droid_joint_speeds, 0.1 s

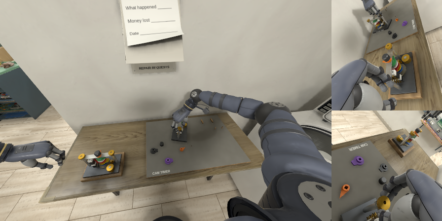R joints 76 55 -88 81 120 -70 -81, 521 -267 984, 0 -1 -100, -13 99 -1, 21, tips 14 29 124, 24 65 125, 6 64 124, -9 40 58, -21 40 53. L joints 76 74 -82 94 124 -66 -68, 483 329 1044, 1 -7 -100, -20 98 -7, 18, tips 15 -30 124, 24 -63 126, 6 -63 125, -10 -40 66, -21 -39 60. Torso joints 787. Base. Camera 130 -30 1508, 71 -27 -65, -35 -94 0

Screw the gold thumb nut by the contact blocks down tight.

[0.09, 0.47, -0.27, 0.80, -0.71, 1.21, 1.99, 0.94, 0.000, 0.000, 0.000, 0.000, 0.000, 0.000, 0.000, 0.000, 0.000, -0.009, 0.009, -0.013, 0.000, 0.000, 0.000, -0.01, 0.00, 0.00, 0.01, 0.00, 0.01, 0.00, 0.81, 0.000, 0.000, 0.000, 0.000, 0.000, 0.000, 0.000, 0.000, 0.000, 0.000, 0.000, 0.000, 0.000, 0.000, 0.000, 0.006, 0.000, 0.000, 0.00]
